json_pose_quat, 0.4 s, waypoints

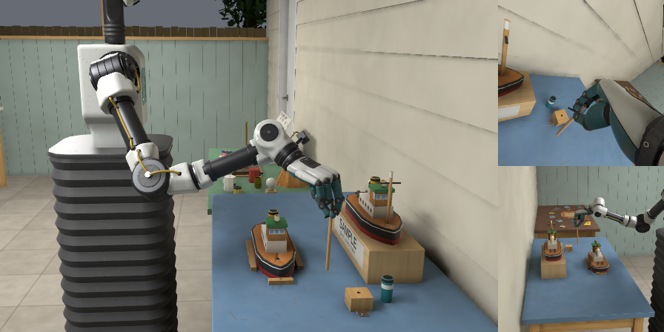R 547 -521 206, 27 -13 -95, 68 -68 29, 1, tips 16 36 124, 24 52 125, 6 53 126, -10 42 60, -21 41 54. Base. Camera 274 -1592 577, 8 97 -24, 100 -8 1
{"arm": {"position": [0.547, -0.521, 0.206], "rotation": [0.115, 0.911, 0.384, 0.098], "gripper": 0.001, "thumb": [0.016, 0.036, 0.124], "index": [0.024, 0.052, 0.125], "middle": [0.006, 0.053, 0.126], "ring": [-0.010, 0.042, 0.060], "little": [-0.021, 0.041, 0.054]}, "base": [0.000, 0.000, 0.000]}

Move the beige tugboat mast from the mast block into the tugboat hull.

{"arm": {"position": [0.509, -0.476, 0.207], "rotation": [0.127, 0.958, 0.244, 0.085], "gripper": 0.000, "thumb": [0.015, 0.042, 0.122], "index": [0.023, 0.050, 0.124], "middle": [0.006, 0.049, 0.124], "ring": [-0.010, 0.041, 0.060], "little": [-0.021, 0.041, 0.053]}}
